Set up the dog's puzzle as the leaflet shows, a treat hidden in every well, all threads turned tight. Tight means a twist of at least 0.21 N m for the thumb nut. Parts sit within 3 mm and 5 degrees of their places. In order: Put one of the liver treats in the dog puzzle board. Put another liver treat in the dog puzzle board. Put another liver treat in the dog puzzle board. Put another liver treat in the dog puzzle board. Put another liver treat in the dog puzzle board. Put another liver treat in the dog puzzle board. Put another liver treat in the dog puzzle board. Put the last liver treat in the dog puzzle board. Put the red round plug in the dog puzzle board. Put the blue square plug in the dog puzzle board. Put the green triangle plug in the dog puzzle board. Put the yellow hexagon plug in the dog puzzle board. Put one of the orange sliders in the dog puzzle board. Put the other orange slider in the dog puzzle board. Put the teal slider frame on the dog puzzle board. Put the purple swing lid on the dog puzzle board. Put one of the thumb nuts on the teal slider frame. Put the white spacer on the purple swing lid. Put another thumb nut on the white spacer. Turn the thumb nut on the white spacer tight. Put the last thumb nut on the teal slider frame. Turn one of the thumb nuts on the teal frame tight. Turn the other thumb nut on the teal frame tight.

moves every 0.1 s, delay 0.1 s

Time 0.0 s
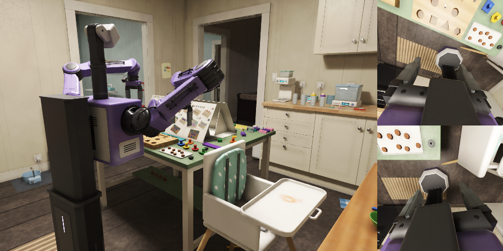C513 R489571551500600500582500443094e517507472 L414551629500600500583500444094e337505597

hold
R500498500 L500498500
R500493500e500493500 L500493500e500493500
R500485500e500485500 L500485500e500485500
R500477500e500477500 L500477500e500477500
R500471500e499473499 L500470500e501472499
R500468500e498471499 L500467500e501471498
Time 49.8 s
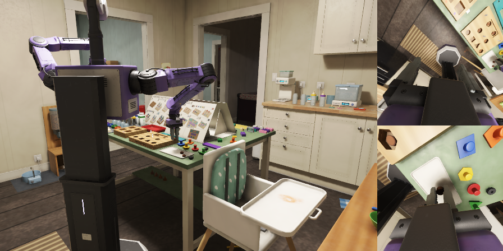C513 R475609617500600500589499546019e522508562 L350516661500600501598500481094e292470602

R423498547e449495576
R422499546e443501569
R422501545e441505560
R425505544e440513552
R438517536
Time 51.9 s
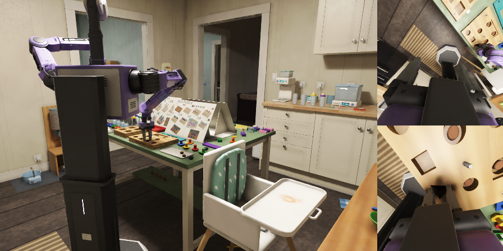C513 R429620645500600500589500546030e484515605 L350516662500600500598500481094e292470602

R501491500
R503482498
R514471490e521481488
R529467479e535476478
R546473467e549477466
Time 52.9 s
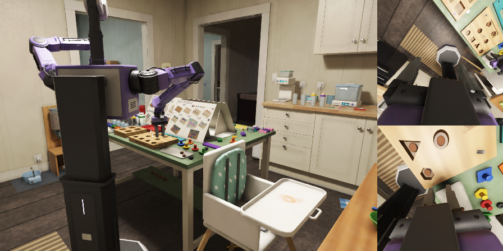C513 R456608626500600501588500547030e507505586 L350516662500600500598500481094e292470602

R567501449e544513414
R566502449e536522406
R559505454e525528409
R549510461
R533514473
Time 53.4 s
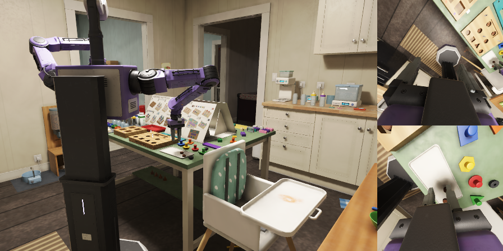C513 R482609606499600501589500546030e525510551 L350516662500600500598500481094e292470602

R519516484
R509512492
hold
hold
hold
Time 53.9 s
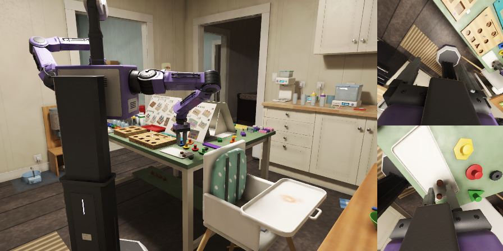C513 R489613601500600500588500547030e526516538 L350516662500600500598500481094e292470602

hold
hold
hold
R500507500
R500516499
R500526498
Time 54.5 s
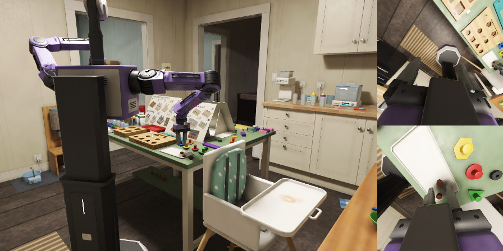C513 R489614601500600500589500547030e526516538 L350516662500600500598500481094e292470602

R500532498
R500530498
R499523499
R499513500
hold
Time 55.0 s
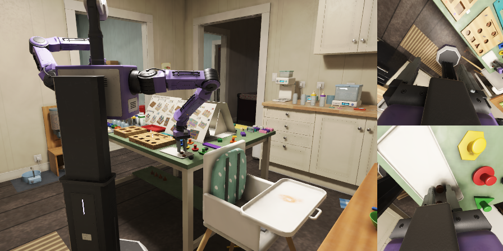C513 R489625600500600500589500546030e525514549 L350516662500600500598500481094e292470602

hold
hold
R500500500500500500487
hold
hold
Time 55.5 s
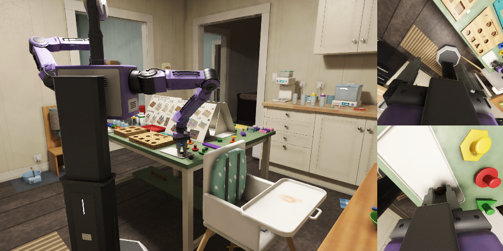C513 R489626600500600500589500546020e525515550 L350516662500600500598500481094e292470602

hold
hold
R500500500500500500497
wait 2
R500491500
R499480500
R494461505
R485449512
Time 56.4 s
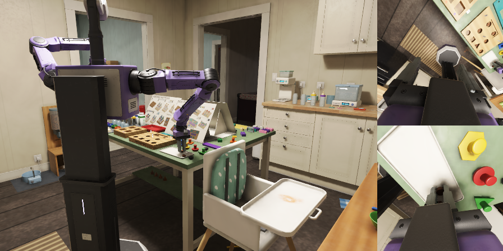C513 R489623600500600500589500546019e525514548 L350516662500600500598500481094e292470602

R469453526e496484521
R453467538
R440483548
R433493553
R431498554e455486587
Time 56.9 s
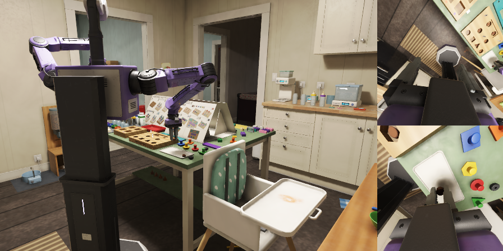C513 R474608613501600500589499546019e522507559 L350516662500600500598500481094e292470602

R430500553e449496578
R430500552e449503566
R430499552e443506560
R430499553e443510551
R430500554e440514545
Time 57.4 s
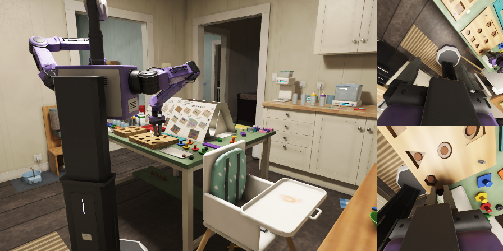C513 R446608635501600499589499546019e502504591 L350516662500600500598500481094e292470602

R431502554e438519539
R434506551e437524533
R446518540
R461529528
R478532516
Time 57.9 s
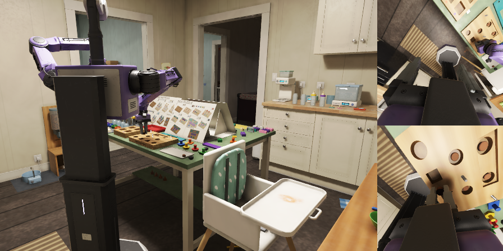C513 R421611655501600499588500547019e477512608 L350516662500600500598500481094e292470602

R491526508
R498516503
hold
R500503501501500501500
hold
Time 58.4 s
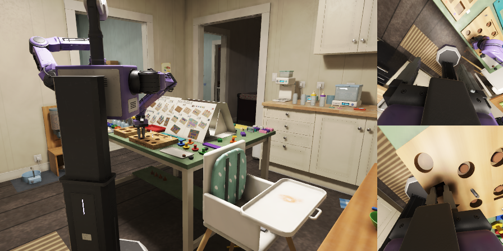C513 R417619658500600500589500546019e469519610 L350516662500600500598500481094e292470602

hold
hold
hold
R501500499500500500511
hold
hold
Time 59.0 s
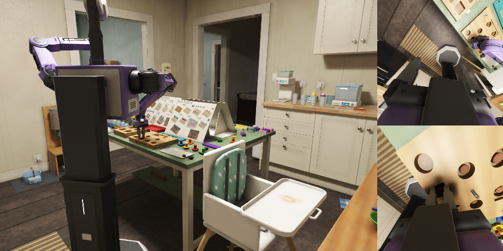C513 R417620658500600500589500546030e469520610 L350516662500600500598500481094e292470602

hold
hold
hold
R500491500
R502481498
R512470489e522476494
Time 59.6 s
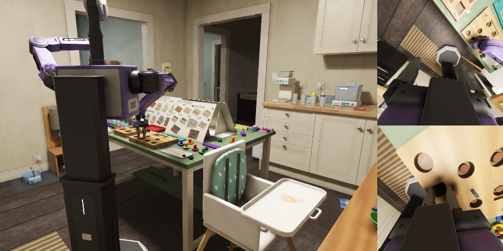C513 R417619658500600500589500546030e469519610 L350516662500600500598500481094e292470602

R526466475e537470488
R541474461e550468480
R552485450e557471472
R558495443e559478466
R560499440e559484460
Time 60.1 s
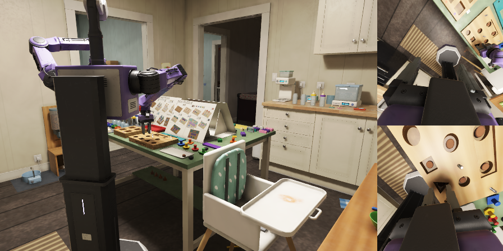C513 R430608645500600501589500547030e484508604 L350516662500600500598500481094e292470602

R561500439e557487454
R561500439e556492447
R561500439499500499500e555496439
R561501440e552502431
R561501439e548508420
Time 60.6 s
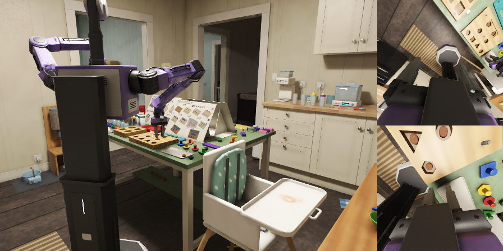C513 R455608621500600501588500547030e508502584 L350516662500600500598500481094e292470602

R559501441e543516409
R550501448e533523409
R541501456e521529414
R534501463e510545413
R531503466e496567404
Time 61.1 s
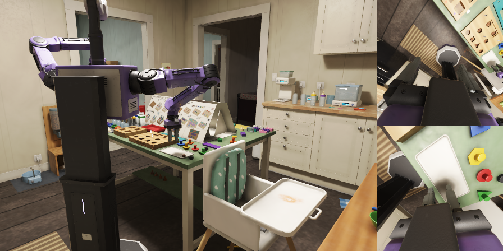C513 R477608600500600501589500546030e525509549 L350516662500600500598500481094e292470602

R532507465e480575402
R532512466e471563415
R526515472
R517515482
hold
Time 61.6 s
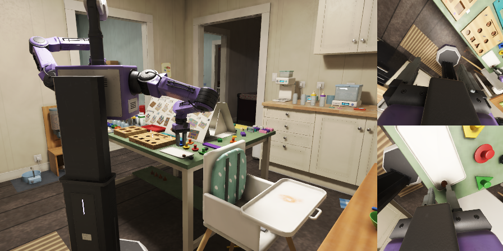C513 R489611587499600501588500547030e519534513 L350516662500600500598500481094e292470602

hold
R501502499
hold
hold
hold
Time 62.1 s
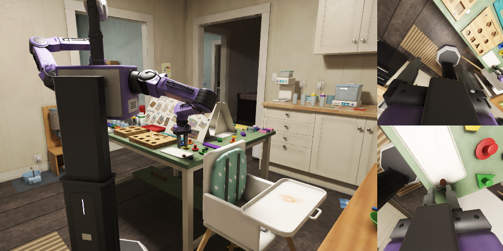C513 R490613586500600500588500547030e517535510 L350516662500600500598500481094e292470602

hold
R502507501
R505515501
R507526501e504500511
R507532501e505500514
R505530501e505500514
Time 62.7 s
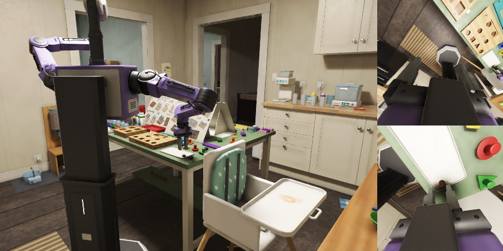C513 R491617586500600500589500546030e518535512 L350516662500600500598500481094e292470602

R503523501e504500512
R500513501e502501507
R500506500
hold
hold
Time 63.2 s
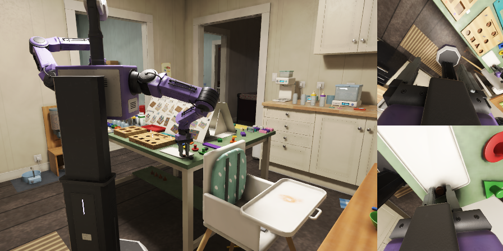C513 R492626587500600500588500547030e520535516 L350516662500600500598500481094e292470602

hold
R500500500500500500487
hold
hold
hold
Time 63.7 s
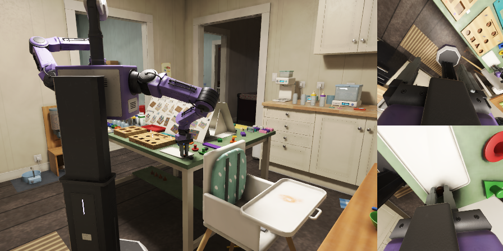C513 R492626587500600500589500547020e520535516 L350516662500600500598500481094e292470602

hold
R500500500500500500497
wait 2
R500491500
R498480501
R493461506
R486449512e503491502
R479455519e511483522
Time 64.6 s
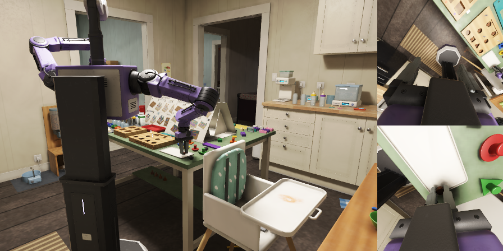C513 R492621587500600500588500547019e519534515 L350516662500600500598500481094e292470602

R474471524e519467547
R474485526
R475491527e513425587
R469494534e497426601
R454497544e480440610
